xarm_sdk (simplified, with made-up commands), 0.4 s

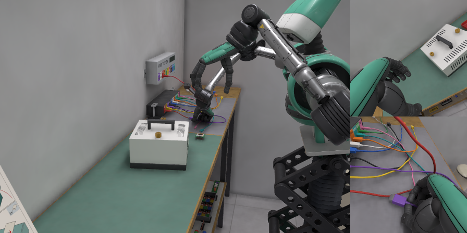R 526 -281 -4, 44 -19 -88, -41 -91 -1, 0, tips 18 37 106, 19 56 108, 6 43 74, -10 40 66, -21 39 59. L 373 332 308, 0 0 -100, -100 0 0, 61, tips 15 -9 125, 21 -85 126, 4 -85 125, -12 -86 122, -27 -87 110. Base. Camera 247 1326 538, 22 -93 -30, -97 -23 1
right.set_servo_cartesian([526.1, -281.4, -3.8, -179.5, -28.5, -24.2])
right.set_gripper_position(0)
right.move_thumb(17.9, 37.3, 106.1)
right.move_index(18.7, 55.5, 107.6)
right.move_middle(6.2, 43.5, 74.0)
right.move_ring(-9.7, 40.2, 65.8)
right.move_little(-21.2, 39.4, 59.3)
left.set_servo_cartesian([372.7, 331.6, 307.7, 180.0, 0.0, -90.1])
left.set_gripper_position(537)
left.move_thumb(15.3, -9.2, 124.5)
left.move_index(20.9, -85.0, 125.6)
left.move_middle(4.1, -84.7, 125.3)
left.move_ring(-12.4, -85.6, 121.6)
left.move_little(-27.0, -87.1, 109.5)
base.move(0.0, 0.0, 0.0)

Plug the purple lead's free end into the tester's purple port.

right.set_servo_cartesian([526.4, -281.1, -5.0, -179.5, -28.4, -24.3])
right.set_gripper_position(5)
right.move_thumb(17.9, 42.0, 103.7)
right.move_index(19.3, 50.5, 105.2)
right.move_middle(6.3, 43.5, 69.6)
right.move_ring(-9.7, 40.2, 62.0)
right.move_little(-20.3, 39.4, 56.0)
left.set_servo_cartesian([373.2, 331.5, 307.6, 180.0, 0.0, -90.1])
left.set_gripper_position(538)
left.move_thumb(15.4, -8.9, 124.5)
left.move_index(20.9, -84.4, 125.6)
left.move_middle(4.1, -84.4, 125.3)
left.move_ring(-12.4, -85.8, 121.6)
left.move_little(-27.0, -87.2, 109.5)
